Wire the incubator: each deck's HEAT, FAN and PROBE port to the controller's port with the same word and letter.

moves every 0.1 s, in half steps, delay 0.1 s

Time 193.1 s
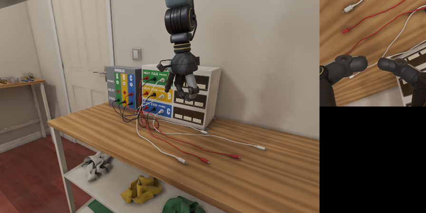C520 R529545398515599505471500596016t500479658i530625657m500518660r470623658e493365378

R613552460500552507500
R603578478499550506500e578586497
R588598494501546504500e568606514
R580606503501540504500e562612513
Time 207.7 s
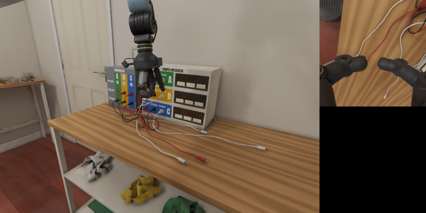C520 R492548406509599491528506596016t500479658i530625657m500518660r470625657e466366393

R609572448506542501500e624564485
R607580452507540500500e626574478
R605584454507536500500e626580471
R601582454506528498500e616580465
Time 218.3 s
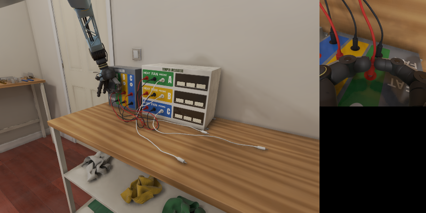C520 R422572513531595507412526541004t500485657i530626655m500512659r470626656e415435420

R505488516
R507488520503496500500
R507488520
R508488517
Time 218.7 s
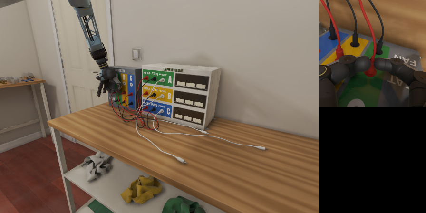C520 R423572515531595509411526538004t500485658i530626655m500512659r470626656e415434420

hold
R506490515
R503494510
R502496506
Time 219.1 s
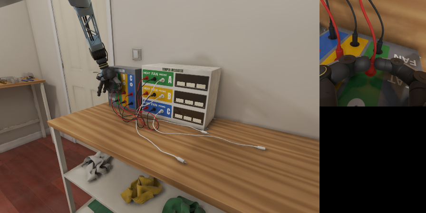C520 R423572515531595509411525538004t500484658i530626655m500512659r470626656e415434420

R501496504
hold
hold
R502498503t500510494m500483490
R501498502t500499500m500499500
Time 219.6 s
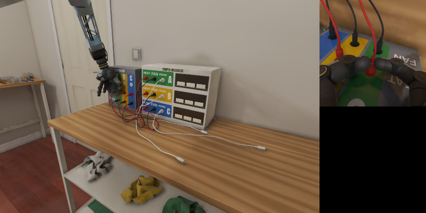C520 R423572515531595509411525538004t500484658i530626655m500512659r470626656e415433420

Rm500500501
R500494500m500501500
R489476488t500500499
R476456471t500499500m500500499
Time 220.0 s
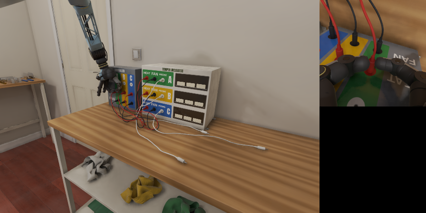C520 R422571515531595510411525538007t500483658i530626655m500513661r470626656e415432419

R465448444t500495500m500505500
R468452417499502498500t500496500i500499501r500499501
R495462396497506500500
R525468386498512501500
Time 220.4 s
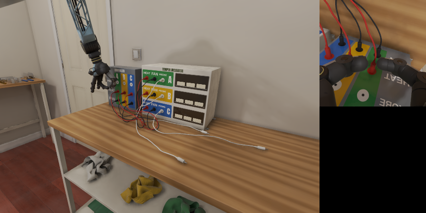C520 R416561502531594510411525539014t500480658i530626656m500517660r470626656e409415416

R550470377500516503500
R557470372498520504500
R560470370496524505500
R561472372498526504500
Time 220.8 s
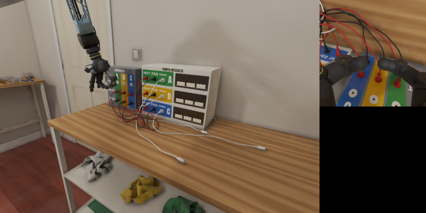C520 R426555476530595507416523549016t500479658i530625656m500518660r470625657e407394410

R563472370498528504500
R561472372498528504500
R565474374499530506500
R572476376499532506500
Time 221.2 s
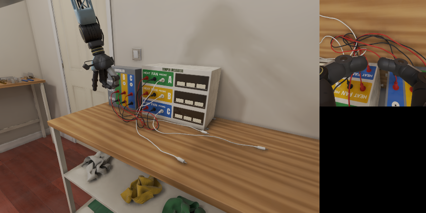C520 R438549450527596502426520564016t500479658i530625656m500518660r470625657e410378403

R586480385499532506500
R599486398499532506500
R613494410499532506500
R621498422499532506500
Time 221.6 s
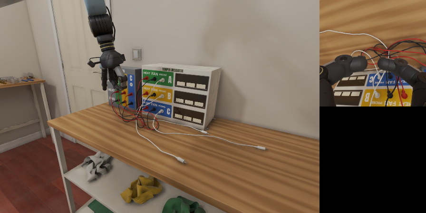C520 R456545427523597497442516580016t500479658i530625656m500518660r470625657e421368399

R623500428502532506500
R620500430504530505500
R617500430504530505500
R614500432502530503500e612496476
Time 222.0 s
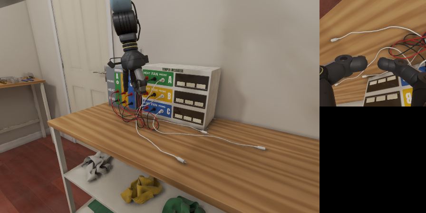C520 R482546412518598495460513591016t500479658i530625656m500518660r470625657e444366397

R614500432502530503500e607498472
R612500433504528505500e606498468
R613502438504528505500e610502463
R622508446504528505500e610512460
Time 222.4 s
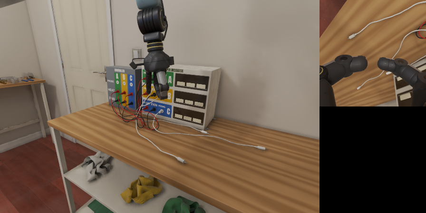C520 R505546398514599494479509597016t500479658i530625656m500518660r470625657e467365391

R627516460504528502500e612522459
R628528484504528502500e608536467
R630540503504528502500e602552473
R632548516507528502500e594564479
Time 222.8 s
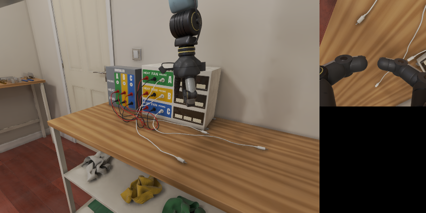C520 R531550392510599493500507600016t500479658i530625656m500518660r470625657e491369383

R632550523506526501500e587572482
R632550526506524501500e579576486
R632552526506524501500e574580485
R632552526507522500500
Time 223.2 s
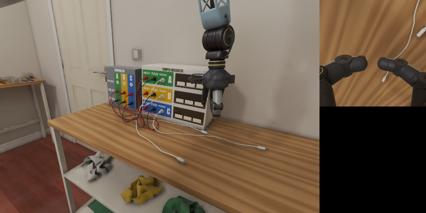C520 R559561396507600495519504598016t500479658i530625656m500518660r470625657e509384380

R632550526506520498500
R632550526503514498500
R628552527503508498500
R618554521
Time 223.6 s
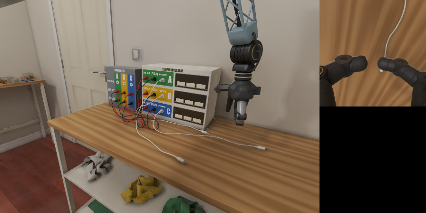C520 R587571401506600496531502595016t500479658i530625656m500518660r470625657e522403377

R608552511
R588550501
R566548495
R546540491
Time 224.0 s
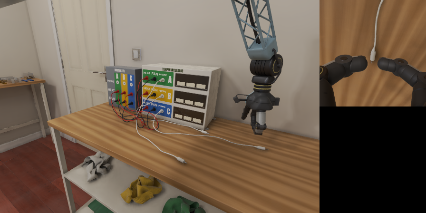C520 R608582403506600497532501595016t500479658i530625656m500518660r470625657e532425372

R530530490502500499500
R515516494
hold
hold
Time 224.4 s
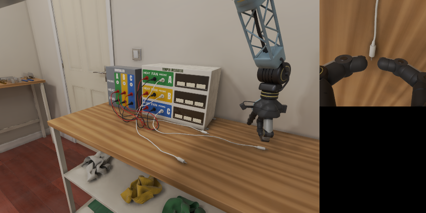C520 R613588401506600497532501595016t500479658i530625656m500518660r470625657e535436369

hold
hold
R498524501
R496550501500498500500
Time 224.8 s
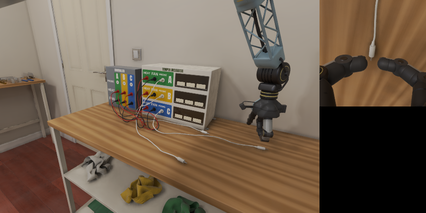C520 R613588401507600497532500595016t500479658i530625656m500518660r470625657e535435369

R494562499500496500500
R500554500
R500540500
R499528498
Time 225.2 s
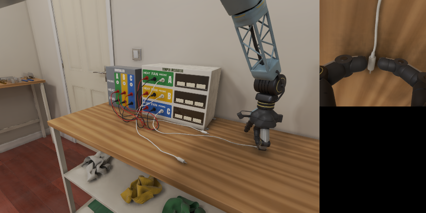C520 R613599401506600497531501595016t500479658i530625656m500518660r470625657e536446368

R500514500
hold
Rm500501501
Rt500500501
Rt500502501m500499501
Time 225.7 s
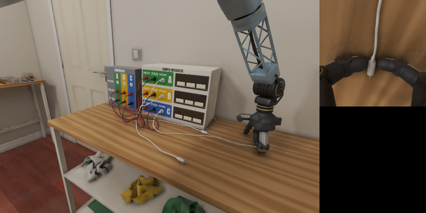C520 R613602401507600498530500595015t500479657i530625656m500518659r470625657e536449368

Rt500505501m500496501
hold
Rm500496501
Rt500502499i500499501m500495498r500499501
R499506498t500509494i500494505m500483490r500496503
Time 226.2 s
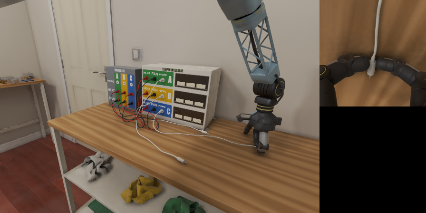C520 R613601402507600498530500595009t500483658i530625656m500515660r470625657e536449368

Rt500517488i500493506m500472480r500493506
Rt500519487i500493506m500470477r500492506
Rt500520488i500493506m500470479r500492506
R499504498t500518489i500492506m500472481r500492506
